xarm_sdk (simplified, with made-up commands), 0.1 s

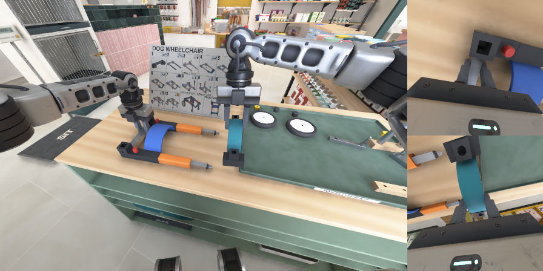R 441 -147 134, -23 -2 -97, -30 -95 9, 40. L 592 187 16, 1 0 -100, -32 -95 0, 23. Base. Head -7 43. Camera 122 -10 405, 72 -9 -69, -12 -99 0
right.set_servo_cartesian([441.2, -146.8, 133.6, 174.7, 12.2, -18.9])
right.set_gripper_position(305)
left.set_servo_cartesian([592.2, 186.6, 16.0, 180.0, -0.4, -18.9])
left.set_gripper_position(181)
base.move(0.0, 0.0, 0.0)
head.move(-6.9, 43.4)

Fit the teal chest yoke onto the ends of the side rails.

right.set_servo_cartesian([445.1, -132.2, 114.5, 174.6, 12.4, -20.3])
right.set_gripper_position(227)
left.set_servo_cartesian([591.9, 186.6, 16.1, 179.9, -0.1, -18.9])
left.set_gripper_position(0)
